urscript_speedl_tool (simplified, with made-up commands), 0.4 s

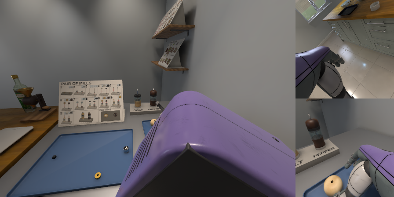R 75 391 570, -49 76 42, 65 0 76, 44, tips 15 6 124, 15 87 126, 6 43 74, -10 40 66. L -376 218 -499, 0 100 0, 96 0 -29, 96, tips 15 12 123, 21 -106 124, 4 -106 125, -13 -107 122. Base. Head -73 24. Camera 1354, 0 40 92, 100 0 0

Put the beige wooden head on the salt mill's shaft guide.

right: speedl(in_tool([0.000, 0.000, 0.008, 0.00, 0.00, 0.00]), a=5)
right: rq_move(139)
right: set_thumb([0.000, 0.000, 0.000])
right: set_index([0.000, 0.000, 0.000])
right: set_middle([0.000, 0.000, 0.000])
right: set_ring([0.000, 0.000, 0.000])
left: speedl(in_tool([0.000, 0.000, 0.000, 0.00, 0.00, 0.00]), a=5)
left: rq_move(0)
left: set_thumb([0.000, 0.000, 0.000])
left: set_index([0.000, 0.000, 0.000])
left: set_middle([0.000, 0.000, 0.000])
left: set_ring([0.000, 0.000, 0.000])
set_base([0.000, 0.000, 0.000])
set_head([0.00, 0.00])
